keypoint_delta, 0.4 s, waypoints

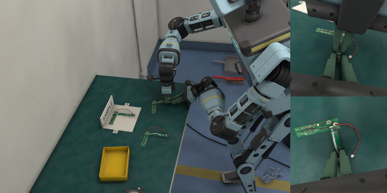R 10 1267 1408, -3 100 1, 6 -1 100, 8. L 48 1273 1406, -87 49 7, 9 1 100, 15. Base. Camera 1289, -6 66 75, 100 8 0

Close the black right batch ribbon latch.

R499495500501500487503500513 L500500501499500483501500513 B500500500
